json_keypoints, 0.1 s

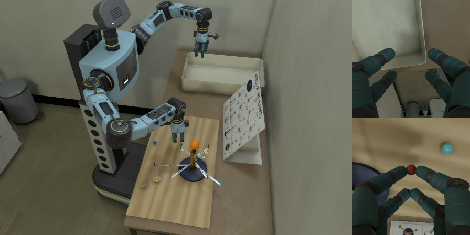R 432 -133 87, 6 2 -100, -33 94 0, 10, tips 19 -13 131, 19 13 131, -19 5 131, -19 -8 130. L 387 371 271, 0 0 -100, 0 -100 0, 43, tips 19 30 131, 19 -29 131, -19 -29 131, -19 29 131. Base. Camera 738 -1008 1175, -24 66 -71, 94 34 0
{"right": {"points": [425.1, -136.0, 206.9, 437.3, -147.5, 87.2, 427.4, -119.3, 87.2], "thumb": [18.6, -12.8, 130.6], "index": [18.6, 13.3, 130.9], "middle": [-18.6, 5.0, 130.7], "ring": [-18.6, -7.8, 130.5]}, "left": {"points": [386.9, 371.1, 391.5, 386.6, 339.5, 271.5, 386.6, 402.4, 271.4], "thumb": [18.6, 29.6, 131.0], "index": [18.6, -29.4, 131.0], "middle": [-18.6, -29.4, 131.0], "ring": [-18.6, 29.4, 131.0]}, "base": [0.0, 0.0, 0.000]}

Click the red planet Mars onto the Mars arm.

{"right": {"points": [479.0, -131.4, 259.5, 488.1, -138.7, 139.6, 481.5, -119.8, 139.6], "thumb": [18.6, -9.5, 129.9], "index": [18.6, 9.2, 128.9], "middle": [-18.6, 0.2, 128.6], "ring": [-18.6, -3.7, 128.6]}, "left": {"points": [386.9, 371.2, 391.7, 386.7, 339.6, 271.7, 386.7, 402.5, 271.7], "thumb": [18.6, 29.5, 131.3], "index": [18.6, -29.4, 131.5], "middle": [-18.6, -29.4, 131.5], "ring": [-18.6, 29.4, 131.5]}, "base": [0.0, -0.1, 0.000]}
